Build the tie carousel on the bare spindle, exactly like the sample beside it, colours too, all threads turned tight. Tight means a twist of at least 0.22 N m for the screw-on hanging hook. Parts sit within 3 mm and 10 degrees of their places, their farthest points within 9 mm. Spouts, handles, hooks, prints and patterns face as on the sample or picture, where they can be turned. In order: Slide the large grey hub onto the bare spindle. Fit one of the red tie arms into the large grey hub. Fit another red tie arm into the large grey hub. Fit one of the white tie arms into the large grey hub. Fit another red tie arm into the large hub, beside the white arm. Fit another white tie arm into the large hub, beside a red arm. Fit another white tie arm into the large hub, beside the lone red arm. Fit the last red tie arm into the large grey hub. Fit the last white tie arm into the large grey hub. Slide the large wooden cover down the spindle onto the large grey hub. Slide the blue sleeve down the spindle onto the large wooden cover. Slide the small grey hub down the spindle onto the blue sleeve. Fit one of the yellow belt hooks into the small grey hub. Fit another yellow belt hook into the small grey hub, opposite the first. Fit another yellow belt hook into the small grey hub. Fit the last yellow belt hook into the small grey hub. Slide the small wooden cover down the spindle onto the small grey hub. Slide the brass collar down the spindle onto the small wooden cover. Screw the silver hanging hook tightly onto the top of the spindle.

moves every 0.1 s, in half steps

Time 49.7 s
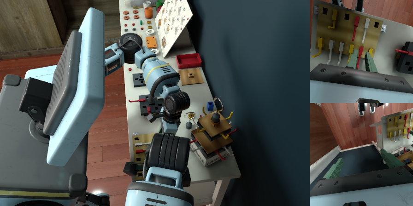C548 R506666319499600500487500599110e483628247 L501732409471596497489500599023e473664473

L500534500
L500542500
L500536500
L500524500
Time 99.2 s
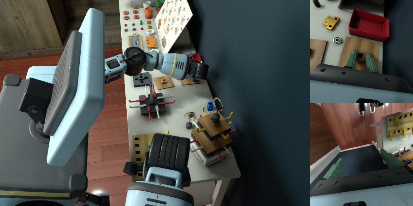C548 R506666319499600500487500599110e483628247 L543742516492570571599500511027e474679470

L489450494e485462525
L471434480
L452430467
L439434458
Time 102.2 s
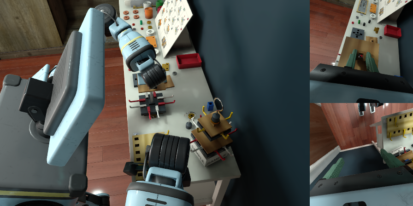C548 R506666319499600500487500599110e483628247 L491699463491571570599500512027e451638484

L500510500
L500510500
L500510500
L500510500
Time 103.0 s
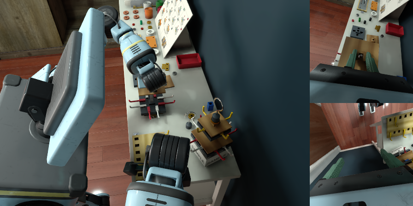C548 R506666319499600500487500599110e483628247 L491703463491571570599500512027e452640484

L500510500
L500512500
L500512500
L500510500
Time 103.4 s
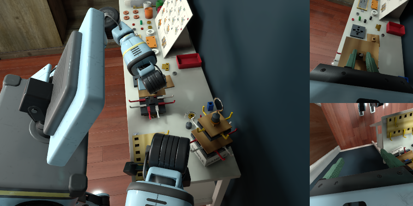C548 R506666319499600500487500599110e483628247 L491706463491571570599500512027e453641484

L500508500
hold
hold
hold
L500518500
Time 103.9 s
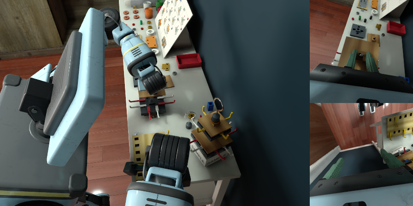C548 R506666319499600500487500599110e483628247 L491707463491571570599500512027e453642484

L500538500
L500552500
L502556499e519518494
L502558499
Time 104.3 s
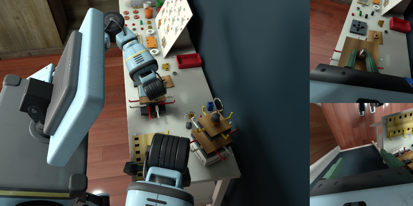C548 R506666319499600500487500599110e483628247 L491717463491571570599500512027e456646483

L500556500
L500550500
L500542500
L500528500
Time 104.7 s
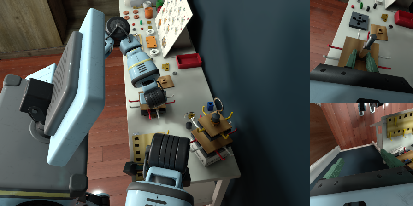C548 R506666319499600500487500599110e483628247 L491728463491571570599500512027e460651482

L500514500
hold
hold
hold
L500502500500500500519
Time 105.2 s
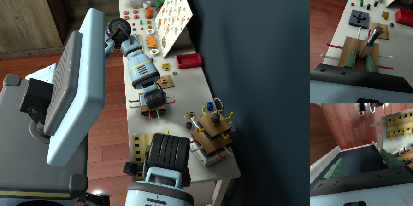C548 R506666319499600500487500599110e483628247 L491730463492571570599500512027e461652482

hold
hold
hold
L501492493
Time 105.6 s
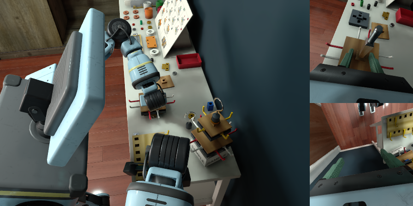C548 R506666319499600500487500599110e483628247 L491730463492571570599500512046e461652482

L503476479
L510464465497496499492
L522458457493488499500
L533468467488478497500
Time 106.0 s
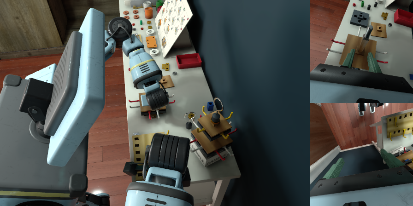C548 R506666319499600500487500599110e483628247 L494723457489572568599500516038e463649479

L539488484483472497500e508490490
L541502499480468496500
L545504502479468492500
L544504500481468491500
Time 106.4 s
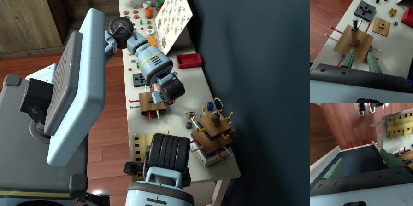C548 R506666319499600500487500599110e483628247 L503722455478582553592500538038e465649478

L547504501482468490500
L547504501482468489500
L547504501483468488500
L547504501485468487500
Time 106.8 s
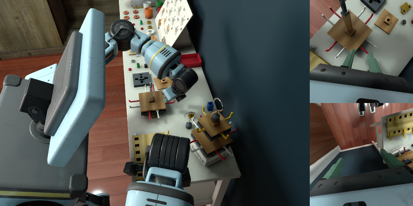C548 R506666319499600500487500599110e483628247 L513723455473590536580500560038e466652477

L548504500484468485500
L550504499484468485500
L549504502486468484500e508506494
L551502501488468483500e506500493
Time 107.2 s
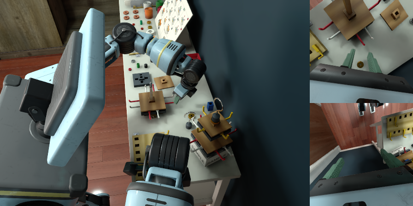C548 R506666319499600500487500599110e483628247 L523724455477595519563500577038e468654476

L551502501489468481500
L551504501489468481500
L550502504489468481500
L552500503492468482500
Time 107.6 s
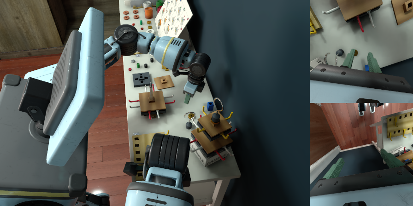C548 R506666319499600500487500599110e483628247 L534724455487599506543500590038e469656475

L553502505494468481500
L554502504495468478500
L553502505495468478500
L553500505497468479500
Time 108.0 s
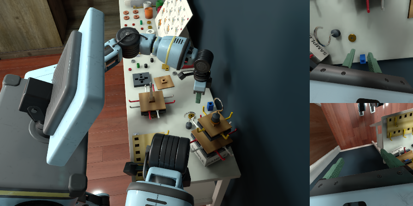C548 R506666319499600500487500599110e483628247 L546725456501600500519500598038e471658474

L552500507499466478500e509500491
L552502507500468480500e509496487
L549502506500470480500
L540512506501476484500
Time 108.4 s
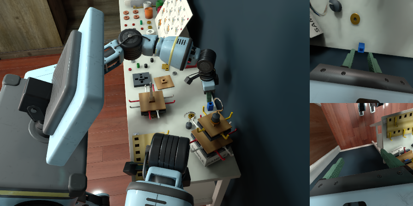C548 R506666319499600500487500599110e483627246 L556725457514599501498500600038e473658471

L524530504500486491500
L512530501500494496500
hold
L500502500
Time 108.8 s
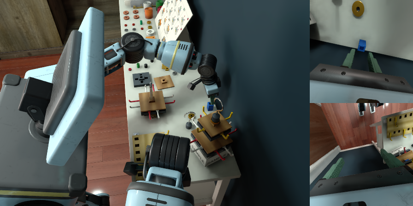C548 R506666319499600500487500599110e483627247 L561730457520598503488500599038e475661470

hold
hold
hold
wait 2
L499518498499498498500
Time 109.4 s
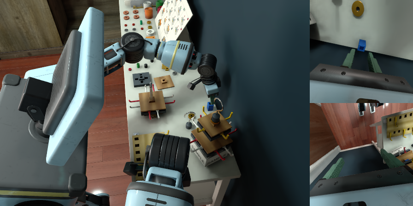C548 R506666319499600500487500599110e483627246 L561730458520598503488500599038e474661470

L499534498499496498500
L500542500
L500536500
L500522500
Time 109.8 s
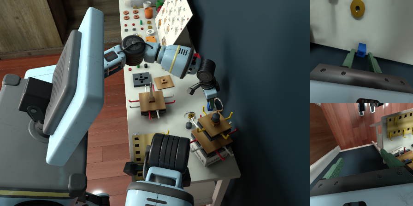C548 R506666319499600500487500599110e483627246 L561738457521598503487500599038e475665470

L500508500
hold
L499500498500500500462
hold
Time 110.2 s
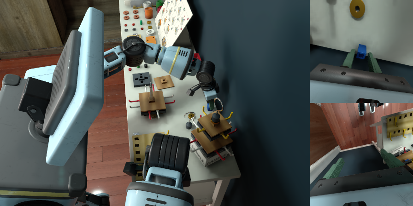C548 R506666319499600500487500599110e483627246 L560739457521598503487500599038e475666470

hold
hold
hold
hold
L500480500
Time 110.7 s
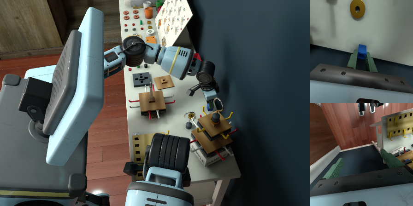C548 R506666319499600500487500599110e483627246 L560738457521598503487500599023e475666470

L496458500
L474440501e476456524
L449434504e454450543
L427436505
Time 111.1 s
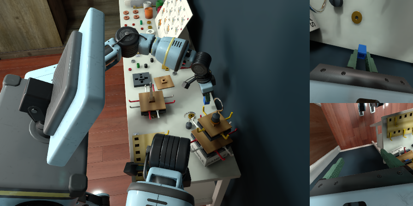C548 R506666319499600500487500599110e483628247 L555727458522598503487500599023e469658475

L412444505
L406448506
L406448506501502502500
L408448505e421484543
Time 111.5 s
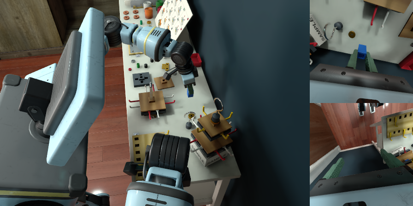C548 R506666319499600500487500599110e483628247 L533713459522598503487499599023e453653488

L407446503e421488538
L405448504e419496535
L406448506e421502529
L406450506e422512527
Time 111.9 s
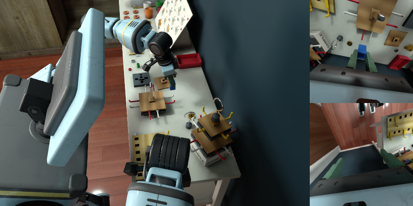C548 R506667319499600500487500599110e483628247 L515703460522598503487499599023e435652495

L408446505e424512521
L410450506501502502500e431520518
L417458505e439528515
L440480503e454522510
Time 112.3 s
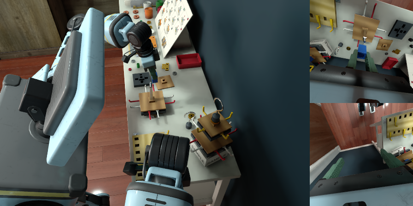C548 R506666319499600500487500599110e483628247 L495692461522597504488499599023e420656499

L464504503e472520506
L486508502
hold
hold
L500500500
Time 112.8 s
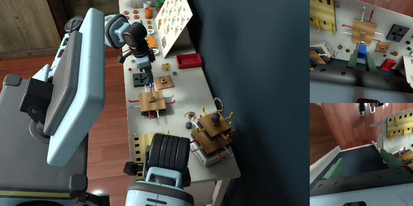C548 R506666319499600500487500599110e483628247 L492693462521598504488499599023e416659500

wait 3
L500502500
L500506500
L500510500
L500512500
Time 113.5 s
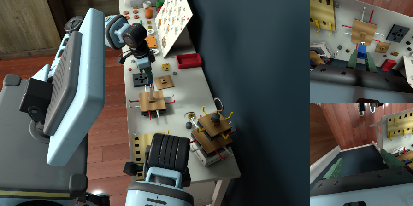C548 R506666319499600500487500599110e483628247 L491694462521598504488499599023e416659500

L500512500
L500512500
L500510500
L500510500
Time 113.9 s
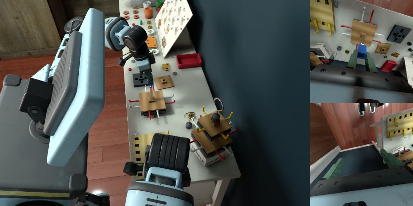C548 R506666319499600500487500599110e483628247 L492697462521598504488499599023e416660500

L500510500
L500512500
L500512500
L500510500
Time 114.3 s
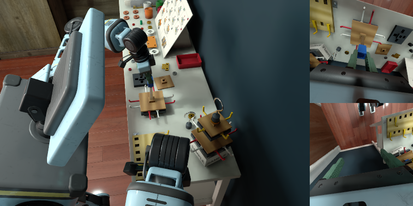C548 R506666319499600500487500599110e483628247 L491699462521598504488499599023e415661500

L500510500
L500512500
L500512500
L500510500
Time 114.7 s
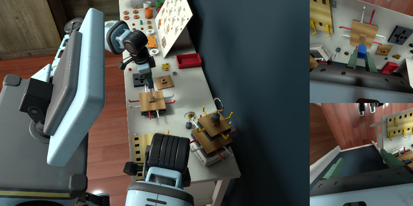C548 R506666319499600500487500599110e483628247 L492702462521598504488499599023e415661500

L500508500
hold
hold
hold
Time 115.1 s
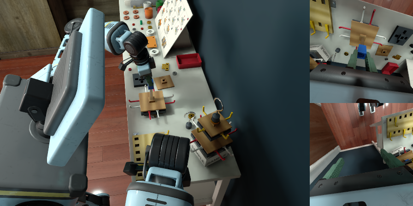C548 R506666319499600500487500599110e483628247 L492703462521598504488499599023e415662500

L500520500
L500542500
L500556500
L500560500
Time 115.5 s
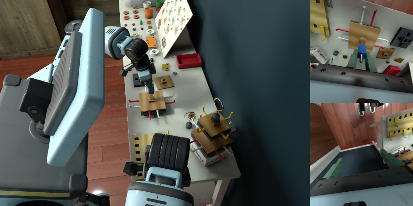C548 R506666319499600500487500599110e483628247 L492712462521598504488499599023e414664500

L500556500
L500548500
L500532500
L500518500
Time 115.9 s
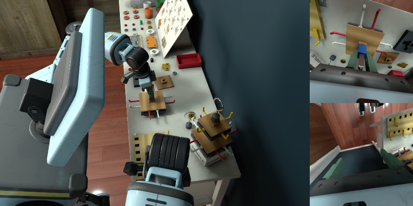C548 R506666319499600500487500599110e483628247 L492721462521598504488499599023e414666501

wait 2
L500500500
hold
L500500500500500500515
hold
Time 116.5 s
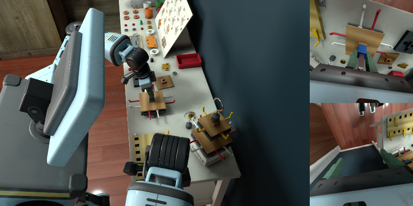C548 R506666319499600500487500599110e483628247 L492722462521598504488499599031e414666501

hold
hold
L500496500
L500480500
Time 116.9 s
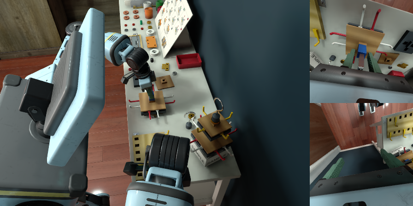C548 R506666319499600500487500599110e483628247 L492721462521598504488499599038e414666501

L500458500
L500432500
L499412503
L495406513
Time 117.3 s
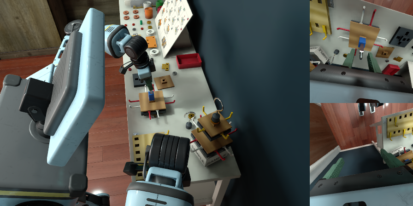C548 R506666319499600500487500599110e483628247 L491708462521598504488499599038e414664500

L491416528499500503500
L483460558499500507500
L475506584499500512506
L472542592499498512500
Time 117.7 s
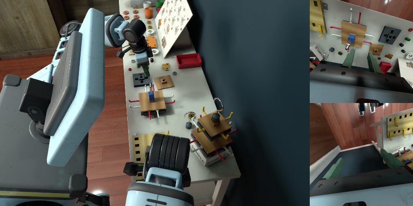C548 R506666319499600500487500599110e483628247 L488698474517599503488499599038e409665501

L474558587501498511500
L476566583501500511500
L476568581498500510500
Re499500498 L475570580498498510500e477522497
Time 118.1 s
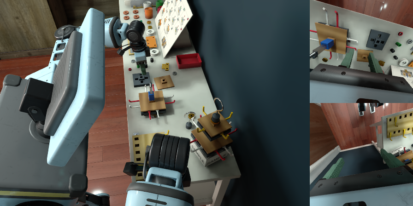C548 R506666319499600500487500599110e483628247 L482713495507600501487500599044e402669500

L476570577501498511500
L480566573500500509500
L481566564500500509500
L488556541
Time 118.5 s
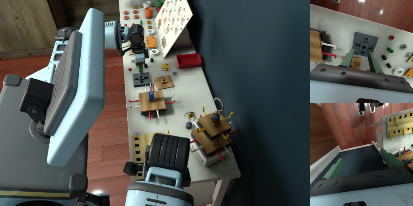C548 R506666319499600500487500599110e483628247 L477728509500600501487500599044e400672500

L495544518
L500524504
hold
hold
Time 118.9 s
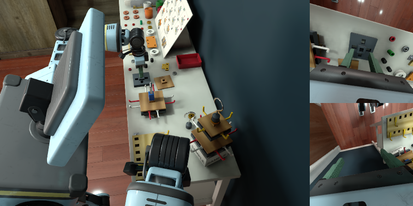C548 R506666319499600500487500599110e483628247 L477732510501600501487499599044e400672500

hold
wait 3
L500516500
L500534500
L500542500
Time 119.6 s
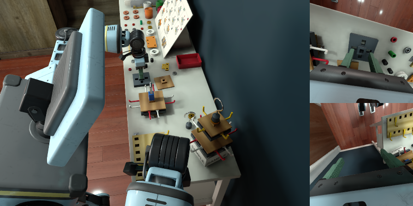C548 R506666319499600500487500599110e483628247 L477736510500600501487499599044e400672500

L500536500
L500522500
hold
hold
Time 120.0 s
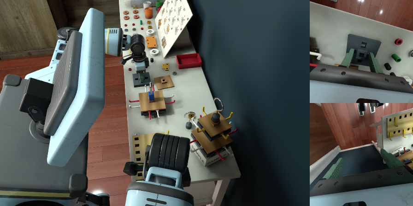C548 R506666319499600500487500599110e483628247 L477741510501600501487499599044e401672500

L500500500501500502460
L500500500501500502460
L500500500500500500464
hold
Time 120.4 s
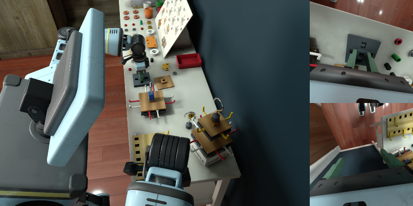C548 R506666319499600500487500599110e483628247 L477741510500600501487499599027e401672500

hold
hold
L500480500
L500456496
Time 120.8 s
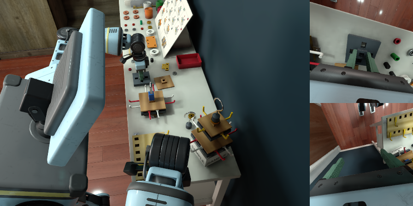C548 R506666319499600500487500599110e483628247 L477738510500600501487499599027e401672500

L505430482
L510412469
L513404457
L515408447
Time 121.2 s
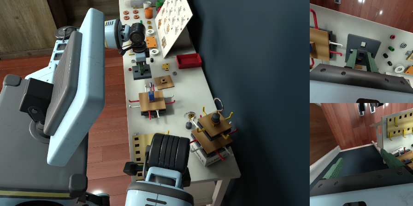C548 R506666319499600500487500599110e483628247 L479719503500600501487499599027e401670500

L517408442
L519408441
L521414435
L522422428
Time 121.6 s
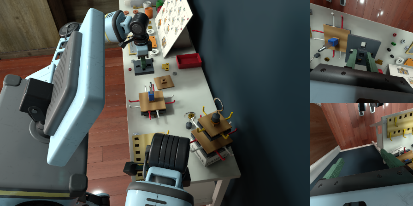C548 R506666319499600500487500599110e483628247 L483700489500600501487499599027e408666501

Re500500500 L525438416e548460498
L528456408
L528474403
L528496408498500501500
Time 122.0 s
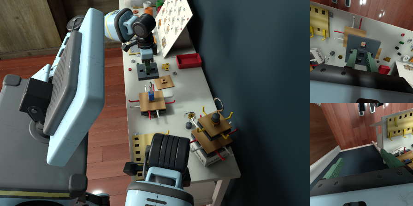C548 R506666319499600500487500599110e483628247 L489692469500600502487498599027e419658500

L520514434
L510526465
L503520488
L501506497
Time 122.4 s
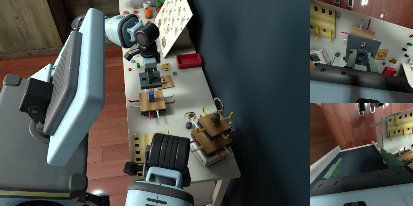C548 R506666319499600500487500599110e483628247 L491696462500600501487499599027e425656499

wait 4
L500500500
hold
hold
L500502500
L500506500
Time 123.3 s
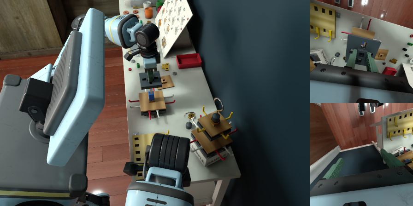C548 R506666319499600500487500599110e483628247 L491696462500600501487499599027e425656499

L500510500501502497500
L500510500
L500510500500500500500
L500512500
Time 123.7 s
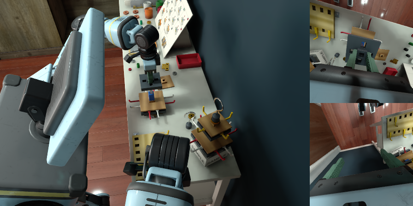C548 R506666319499600500487500599110e483628247 L491699462501600501487499599027e424657499

L500512500
L500510500
L500510500
L500510500
